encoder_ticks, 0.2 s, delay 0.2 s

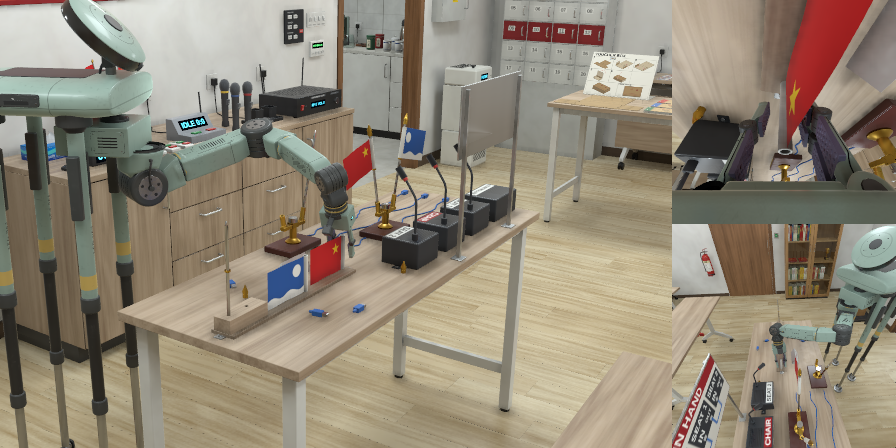R joints -39 106 98 95 92 95 53, 785 12 845, 11 36 -93, -96 29 0, 36. Torso joints 602. Base. Camera 959 -2166 1625, -8 95 -31, 100 9 1
1604,3259,3158,3126,3091,3124,2651,36,602,0,0,2048

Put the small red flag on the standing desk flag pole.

1602,3255,3163,3128,3096,3118,2650,36,602,0,0,2048
